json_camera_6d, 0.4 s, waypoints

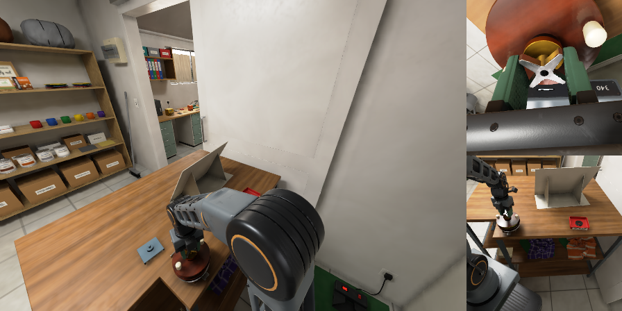R -154 330 553, -1 89 46, 83 -25 50, 40. Base. Camera 1511, 1 -89 -46
{"arm": {"position": [-0.154, 0.330, 0.553], "rotation": [-0.555, -0.391, 0.734, 0.832, -0.251, 0.495], "gripper": 0.040}, "base": [0.000, 0.000, 0.000]}

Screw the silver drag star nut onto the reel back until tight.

{"arm": {"position": [-0.155, 0.331, 0.553], "rotation": [0.361, -0.441, 0.822, 0.932, 0.166, -0.321], "gripper": 0.025}, "base": [0.000, 0.000, 0.000]}
